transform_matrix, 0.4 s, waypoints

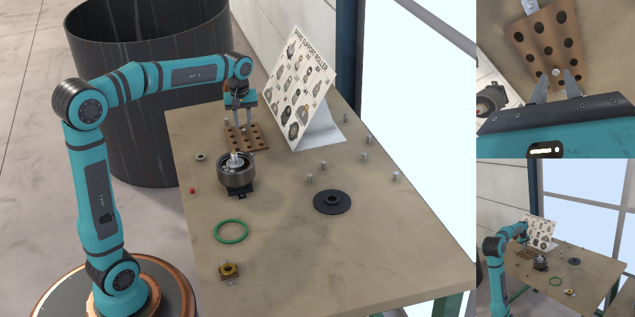R 583 295 56, 0 0 -100, -99 12 0, 30. Base. Camera 344 -1288 1063, 11 80 -59, 98 -20 -10
matrix: -0.119 -0.993 -0.001 0.583 -0.993 0.119 0.001 0.295 -0.001 0.001 -1.000 0.056; gripper: 0.030
base: 0.000 0.000 0.000

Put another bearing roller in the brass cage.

matrix: -0.119 -0.993 -0.001 0.583 -0.993 0.119 0.001 0.296 0.000 0.001 -1.000 0.035
